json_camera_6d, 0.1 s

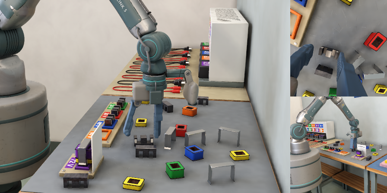R 26 103 1171, 0 96 29, 100 -3 8, 68. Camera 481, 0 -96 -29
{"arm": {"position": [0.026, 0.103, 1.171], "rotation": [-0.089, -0.292, 0.952, 0.996, -0.030, 0.084], "gripper": 0.068}}

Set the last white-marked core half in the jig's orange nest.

{"arm": {"position": [0.026, 0.117, 1.177], "rotation": [-0.097, -0.293, 0.951, 0.995, -0.031, 0.092], "gripper": 0.058}}
